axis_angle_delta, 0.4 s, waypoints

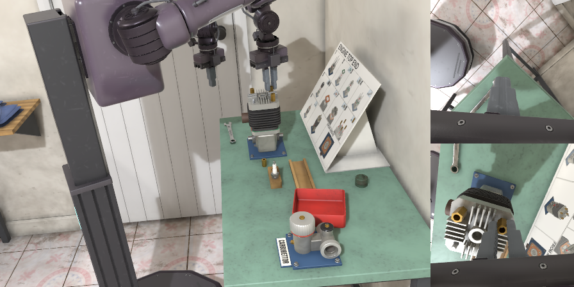R 509 27 207, 0 -1 -100, 100 -3 1, 12. L 427 321 151, 0 0 -100, 97 25 0, 0. Base. Camera -166 -1191 755, 31 83 -47, 91 -41 -11

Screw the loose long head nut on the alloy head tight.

right position: 0.0 0.0 0.0; rotation: 0.01 0.00 -1.00 49.6; gripper: 0.0
left position: 0.0 0.0 0.0; gripper: 0.0
base: 0.0 0.0 0.0
